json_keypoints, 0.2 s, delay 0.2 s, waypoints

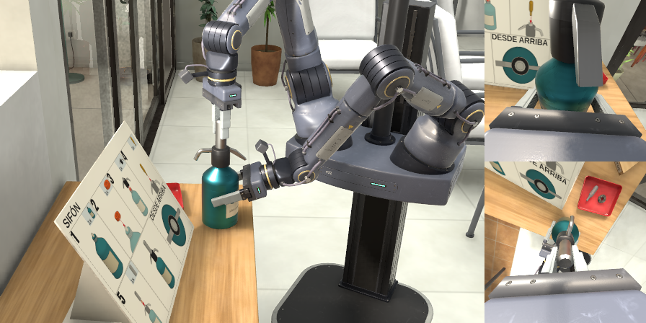R 441 -270 248, 0 0 -100, -55 -84 0, 27. L 443 -275 83, 44 -83 -36, -88 -47 0, 89. Base. Camera 1546 359 773, -80 -41 -43, -47 88 3
{"right": {"points": [441.6, -269.3, 368.2, 454.1, -250.0, 248.1, 428.5, -289.1, 248.3]}, "left": {"points": [390.7, -175.5, 125.9, 394.9, -300.1, 83.2, 491.3, -249.1, 83.1]}, "base": [0.0, 0.0, 0.000]}

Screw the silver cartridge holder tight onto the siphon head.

{"right": {"points": [441.7, -269.6, 367.7, 461.8, -241.1, 247.7, 421.7, -298.2, 247.8]}, "left": {"points": [389.3, -177.3, 126.1, 388.0, -306.7, 82.9, 501.1, -242.6, 83.1]}, "base": [0.2, -0.1, 0.001]}
